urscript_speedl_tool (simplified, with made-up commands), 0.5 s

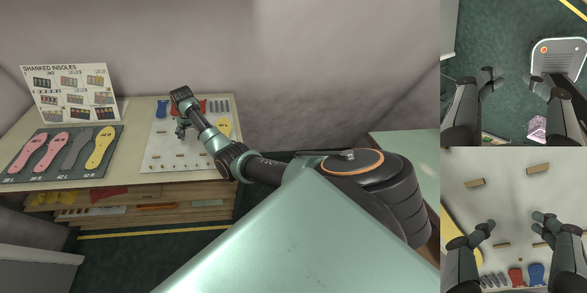R -141 610 533, 0 100 3, -100 0 10, 61, tips 0 -40 146, 12 38 146, -12 39 146. L -326 739 -121, -9 99 -10, 86 12 49, 30, tips 0 24 145, 12 -23 147, -12 -23 147. Base. Head -36 52. Camera 1512, 0 79 61, 100 0 0

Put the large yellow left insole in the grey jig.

right: speedl(in_tool([-0.023, -0.094, 0.000, 0.00, 0.02, -0.13]), a=5)
right: rq_move(124)
right: set_thumb([0.000, -0.003, 0.000])
right: set_index([0.000, 0.003, 0.000])
right: set_middle([0.000, 0.004, 0.000])
left: speedl(in_tool([0.000, 0.000, 0.000, 0.00, 0.00, 0.00]), a=5)
left: rq_move(194)
left: set_thumb([0.000, 0.000, 0.000])
left: set_index([0.000, 0.000, 0.000])
left: set_middle([0.000, 0.000, 0.000])
set_base([0.000, 0.000, 0.000])
set_head([0.00, 0.00])
